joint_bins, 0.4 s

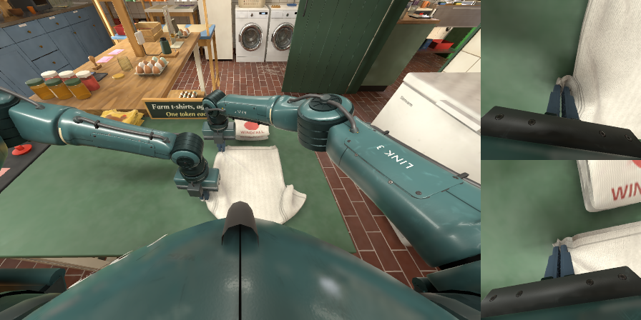R joints 84 -11 -106 43 -87 72 55, 555 74 15, 9 1 -100, 0 -100 -1, 3. L joints 93 35 -114 121 79 -70 84, 346 113 16, 1 0 -100, -7 -100 0, 5. Torso joints 372. Base. Head 0 50. Camera 105 0 476, 64 0 -77, 0 -100 0

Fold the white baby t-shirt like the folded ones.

128 127 128 127 128 128 127 12 128 128 128 127 130 128 127 0 128 128 128 128 128 128
